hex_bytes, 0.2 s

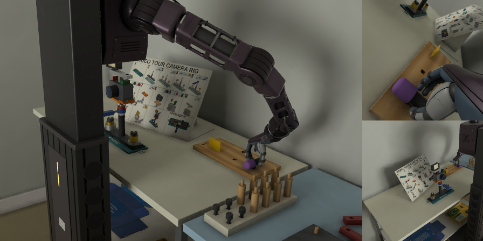R 274 592 1250, 0 100 0, -62 0 79, 29, tips 13 19 105, 20 60 105, 5 60 105, -8 34 55, -18 33 50. Base. Camera 636, 1 34 94, 100 -3 0

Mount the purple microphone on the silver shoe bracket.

800800800800800800BDF8008098058007DE8008007E97FC800800800800800800800800800
